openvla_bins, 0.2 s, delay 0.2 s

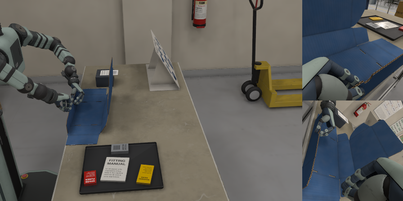R -408 42 1523, 10 78 61, 53 -56 63, 0, tips 12 36 103, 19 42 105, 4 41 105, -10 42 102. L -431 11 1809, -29 90 -31, -96 -27 13, 0, tips 13 -34 104, 18 -44 106, 3 -44 105, -10 -42 101. Base. Camera 975, -1 -86 -50

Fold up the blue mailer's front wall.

128 128 128 128 128 128 0 128 128 128 128 128 128 128 128 128 128 128 128 134 129 129 127 113 152 0 128 128 128 128 128 128 128 128 128 128 128 128 128 128 128
